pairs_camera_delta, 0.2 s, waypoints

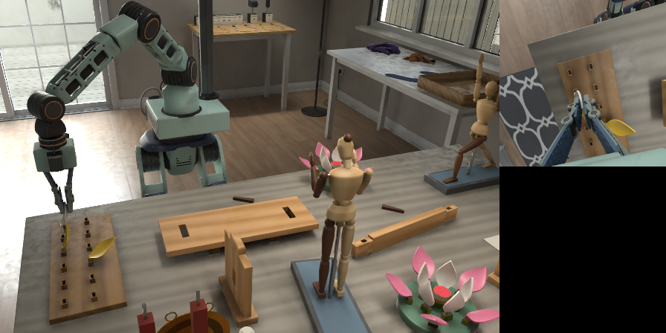R -499 105 1215, -2 89 45, 93 -15 33, 6. Base. Camera 790, 2 -89 -46

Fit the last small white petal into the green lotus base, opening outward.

position x=+21 y=-75 z=-28 rotation rx=+0.3 ry=-5.7 rz=-3.4 grip=-6
